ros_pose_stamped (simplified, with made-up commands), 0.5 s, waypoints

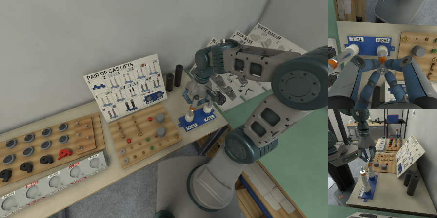R 429 21 213, 0 1 -100, 25 97 1, 22, tips 0 -20 158, 20 0 157, 0 21 158, -21 0 157. Base. Head 1 57. Camera 10 164 787, 55 1 -84, 2 -100 0
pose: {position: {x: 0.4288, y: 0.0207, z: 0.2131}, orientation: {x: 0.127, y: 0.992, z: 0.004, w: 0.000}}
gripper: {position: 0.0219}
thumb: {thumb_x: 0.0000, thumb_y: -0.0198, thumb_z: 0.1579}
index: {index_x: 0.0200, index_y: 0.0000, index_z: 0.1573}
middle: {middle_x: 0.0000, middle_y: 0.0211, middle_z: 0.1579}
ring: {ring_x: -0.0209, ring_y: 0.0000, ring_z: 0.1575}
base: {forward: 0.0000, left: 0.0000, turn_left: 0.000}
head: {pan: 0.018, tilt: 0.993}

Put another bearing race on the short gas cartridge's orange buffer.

pose: {position: {x: 0.4288, y: 0.0210, z: 0.1798}, orientation: {x: 0.127, y: 0.992, z: 0.004, w: 0.001}}
gripper: {position: 0.0067}
thumb: {thumb_x: 0.0000, thumb_y: -0.0147, thumb_z: 0.1556}
index: {index_x: 0.0130, index_y: -0.0010, index_z: 0.1543}
middle: {middle_x: 0.0010, middle_y: 0.0130, middle_z: 0.1548}
ring: {ring_x: -0.0139, ring_y: -0.0010, ring_z: 0.1544}
head: {pan: 0.016, tilt: 0.993}
